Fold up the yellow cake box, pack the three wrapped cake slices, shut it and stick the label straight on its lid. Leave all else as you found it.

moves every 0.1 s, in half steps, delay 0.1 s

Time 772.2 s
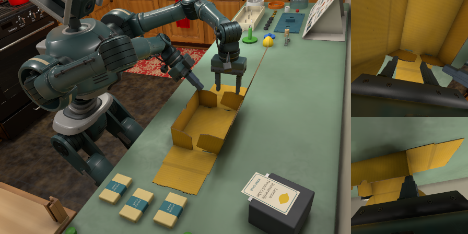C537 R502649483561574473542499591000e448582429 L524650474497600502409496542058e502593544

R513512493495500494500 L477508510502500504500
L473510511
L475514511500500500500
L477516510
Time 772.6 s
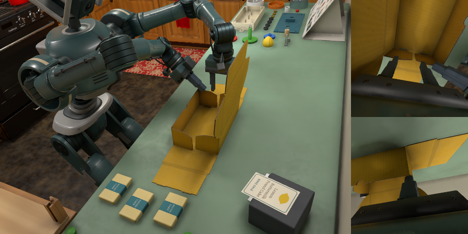C537 R504649482565570471541500591000e448582431 L519651476497600502409496542058e502593547

L483520508498500496500
R506510495 L490522503498500496500
R502502496 L490520503500500500500
R498492498 L492520503
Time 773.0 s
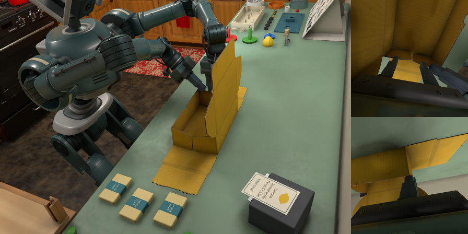C537 R504649482565571471541500591000e448582431 L517652477502600499409502542058e503592551

R485476506
R465464512504504502500
R431478495525524505500
R407498474545548509500e480498440
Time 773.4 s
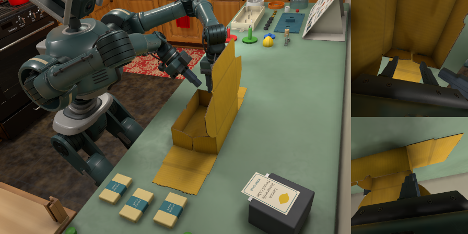C537 R498644483563572471545497589000e447579430 L516652477502600499409502541058e503592551

R403510454553562510500e476510422
R415510441553568507500
R432510425548574499500
R444512411544580495500
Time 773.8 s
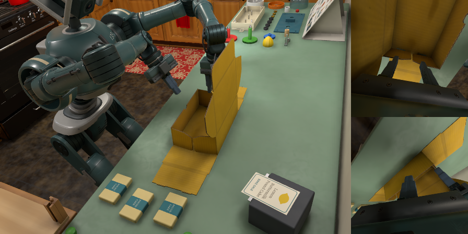C537 R478645472547586477580471553000e441580414 L516652477501600499409502541058e503592551

R450512405542582494500
R454510404541580492500
R456510404541580492500
R460510402542582494500
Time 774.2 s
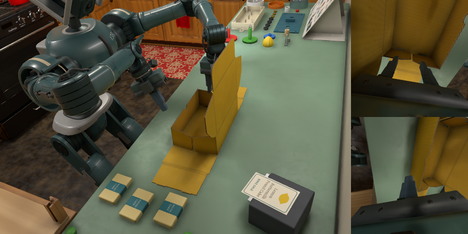C537 R469647454539590479591459496000e427587393 L516652477501600499409502541058e503592551

R469512399538584498500e392532429
R479512396534584502500
R491514392531584505500
R498516390529586509500
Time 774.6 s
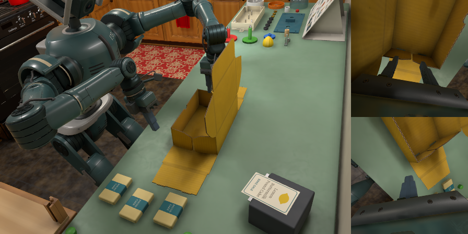C537 R462649428528595486561471426000e404595376 L516652477501600499409502541058e503592551

R507518391529586511500
R510518400525578509500
R507510437515548505500
R504502477504516502500
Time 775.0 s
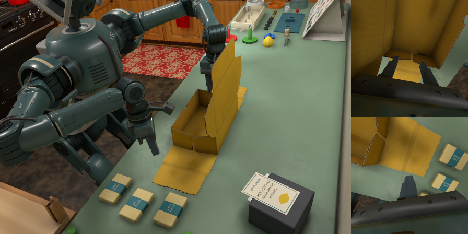C537 R463653405514599493508492401000e390601372 L516652477501600499409502541058e503592551

hold
hold
hold
hold
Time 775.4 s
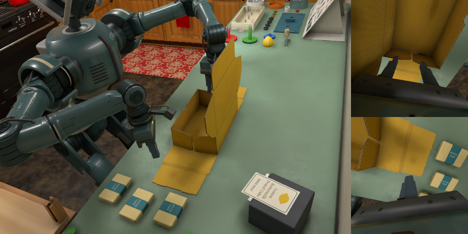C537 R463653404514599493505493400000e389602371 L516652477501600499409502541058e503592551

R502502502
hold
hold
R500500502
hold
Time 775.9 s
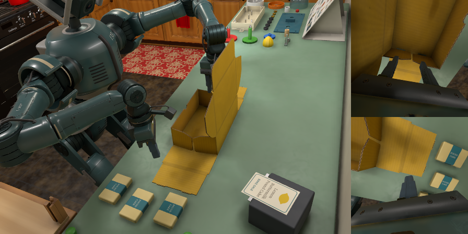C537 R463653405514599493506492400000e389602371 L516652477501600499409502541058e503592551

hold
R515514454505528506500
R531526408511554513500e514502503
R539534393514564517500
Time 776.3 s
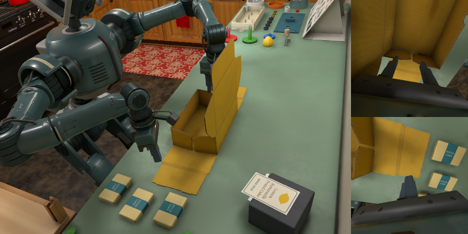C537 R465655398510599494492495400000e390602371 L516652477501600499409502541057e503592551

R538536405512560515500
R517546450507538509500
R493552495
R491544511
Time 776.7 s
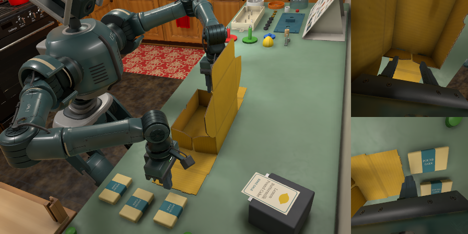C537 R470664383500600501458500409000e396604373 L516652477501600499409501541057e503592551

R496530504
R500516500
R500508500
R502506500
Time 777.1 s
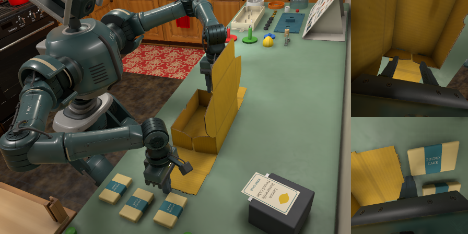C537 R469669384500600500458500409000e395607372 L516652477501600499409502541057e503592551

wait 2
R500506504
R501506506
R503506512
R506506517
R506506515
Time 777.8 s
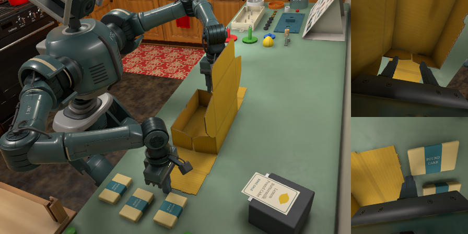C537 R469669385500600499458500409000e395607372 L516652477501600499409501541057e503592551

R503504510
R503494510
R503482510
R507466513
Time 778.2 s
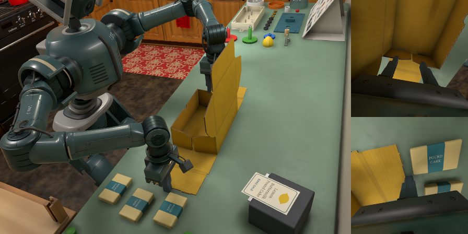C537 R469669386500600499458499409000e396606372 L516652477501600499409501541057e503592551

R510460517
R513458525
R515458531
R520462538
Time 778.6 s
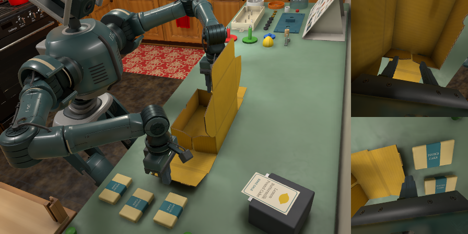C537 R470661388500600499458499409000e396604373 L516652477501600500409501541057e503592551

R520470536
R505488508508498497500
R489512473514498495500
R481556456515500492500e454524487 L498520500502502502500
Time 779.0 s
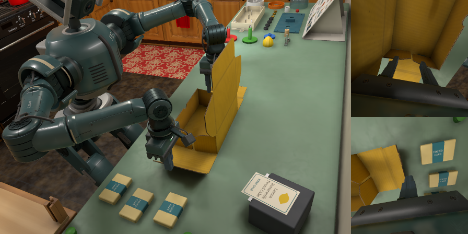C537 R472654392500600501458501409000e399602374 L516652477501600499409501541057e503592551

R484588461513500493500e465534490
R495568486510500495500e483524496
R507522511510500497500 Le500502500
R512484521512500495500
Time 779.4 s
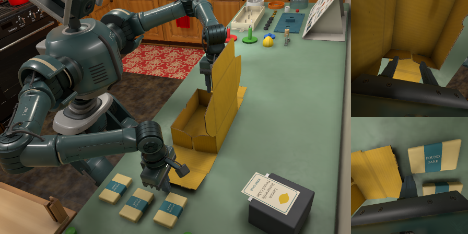C537 R469668385505599510459512410000e391607371 L516652477501600500409501542057e502593551

R510466519513500493500
R510462521515500492500
R513466525515500494500 L498520502
R515470531517500492500
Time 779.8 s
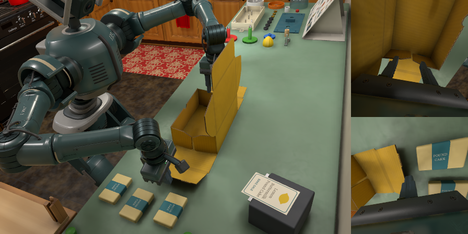C537 R471662389510598520459522411000e390606371 L516652477501600500409501542057e502592551

R520474538521500490500
R526486552525500485500
R530496559526502481500
R522516540522502484500
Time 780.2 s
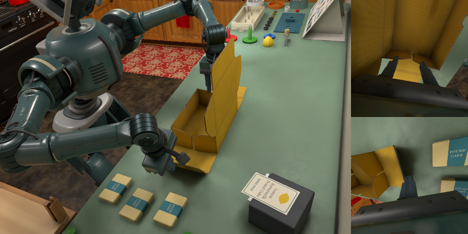C537 R475656397518592534461539416000e390607371 L516652477501600499409501542057e502592551

R512530517515502488500
R508538503509502491500
R506532501505502493500
R509506505504502496500
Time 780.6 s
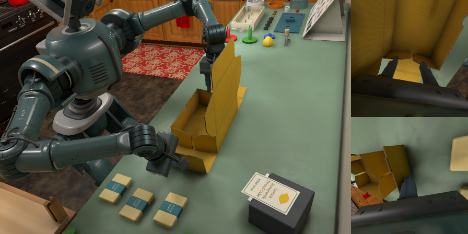C537 R478661402527585545464552422000e388611371 L516652477501600499409501542057e502592551

R511480511501502494514
R516468514505504491500
R516468514509506489528
R518472518507506487500
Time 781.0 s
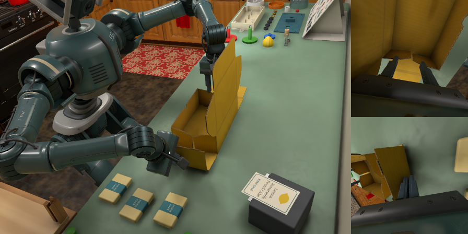C537 R479659404532583546465556425007e386611371 L516652477501600499409501542057e502592551

R519474524505506489526
R523478530503506492500
R526482534499506492521
R526490537495506490500
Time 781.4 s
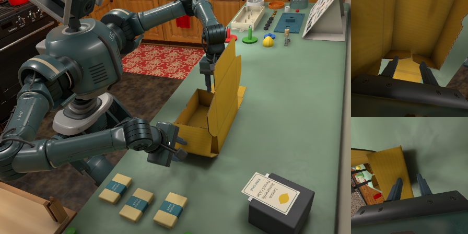C537 R483653408540578549467562429042e386611371 L516652477501600499409501542057e502592551

R526496537495508490500
R518500522
hold
R506506499
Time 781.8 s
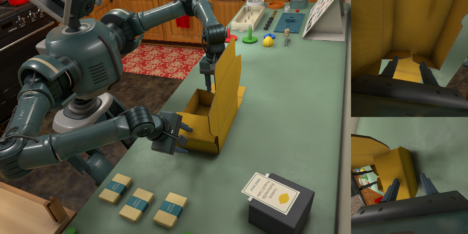C537 R487651415547576545468562429055e388610371 L516652477501600499409501542057e502592551

hold
R506506503496502500500
R522502520486502501500
R536498540476502501494
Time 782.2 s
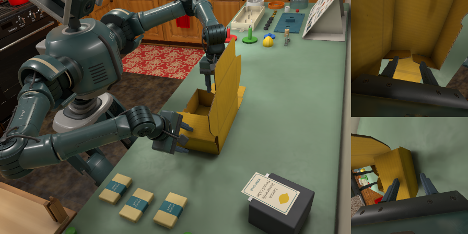C537 R487651416547576545468562429056e388610371 L516652477501600499409501542057e502592551

R539498548468504501500
R533500543462508502490e571454523
R525508526464510498500e554460520
R519518508467508495494e542480518
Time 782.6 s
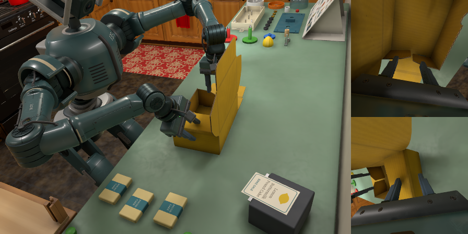C537 R494649425548584526466545418045e401604374 L516652477501600499409501542057e502592551

R514530495468504503500
R513540491467502512496
R511544491465502514500
R507540491465500514500
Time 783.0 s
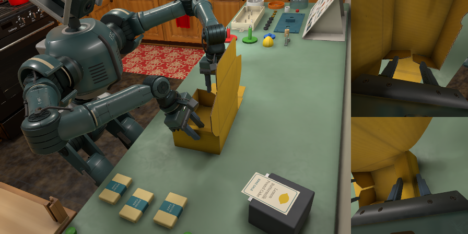C537 R496654426547588504462524411036e410600378 L516652477501600499409501542057e502591551

R503534490471500513500
R501528492479502508497
R499520492488502505500
R499510492496500502480
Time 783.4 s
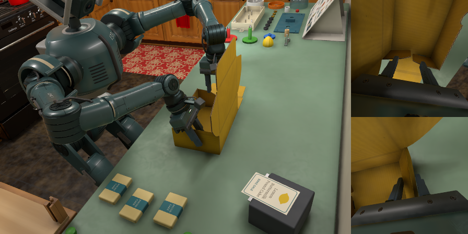C537 R497661425540590485461502408033e420599383 L516652477501600499409501542057e502591551

R497504488
R494498483500500500482
R497498486
hold
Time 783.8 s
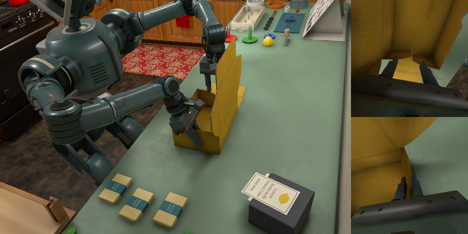C537 R497662423539590483461500408014e419599383 L516652477501600499409501542057e502591551

hold
R499500494498500502497
hold
hold
